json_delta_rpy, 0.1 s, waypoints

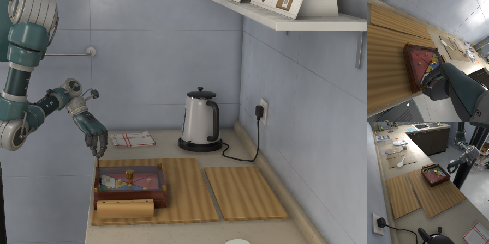R 257 4 120, 3 1 -100, 52 -85 1, 4, tips 15 36 125, 24 55 126, 6 57 125, -10 43 56, -22 41 51. Base. Camera -150 -1790 744, 35 90 -27, 93 -36 2

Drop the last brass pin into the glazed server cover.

{"arm": {"position": {"x": 0.0, "y": 0.5, "z": -8.6}, "rotation": {"roll": 1.0, "pitch": -0.1, "yaw": 0.0}, "grip": 0.00, "thumb": {"thumb_x": 1.0, "thumb_y": 13.0, "thumb_z": -4.0}, "index": {"index_x": -2.1, "index_y": -7.7, "index_z": -2.8}, "middle": {"middle_x": -0.5, "middle_y": -5.4, "middle_z": -2.1}, "ring": {"ring_x": -0.1, "ring_y": 0.2, "ring_z": -0.3}, "little": {"little_x": 0.4, "little_y": 0.0, "little_z": 0.0}}, "base": {"forward": -0.1, "left": 0.0, "turn_left": 0.0}}
